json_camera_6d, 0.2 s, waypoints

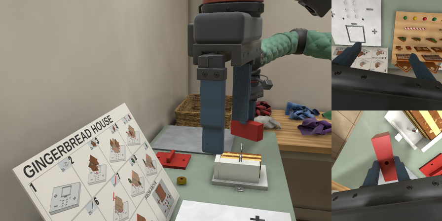R 280 30 1063, 2 97 25, -77 17 -62, 34. L 73 16 356, 2 97 25, -43 24 -87, 110. Base. Camera 453, -2 -97 -25
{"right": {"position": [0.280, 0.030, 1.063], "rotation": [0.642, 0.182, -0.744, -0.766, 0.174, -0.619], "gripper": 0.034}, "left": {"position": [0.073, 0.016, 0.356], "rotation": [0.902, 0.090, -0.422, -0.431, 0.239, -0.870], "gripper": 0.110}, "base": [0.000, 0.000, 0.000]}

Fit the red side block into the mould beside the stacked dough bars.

{"right": {"position": [0.268, 0.028, 1.034], "rotation": [0.767, 0.150, -0.624, -0.642, 0.202, -0.740], "gripper": 0.024}, "left": {"position": [0.073, 0.015, 0.356], "rotation": [0.902, 0.091, -0.422, -0.431, 0.239, -0.870], "gripper": 0.110}, "base": [0.000, 0.000, 0.000]}
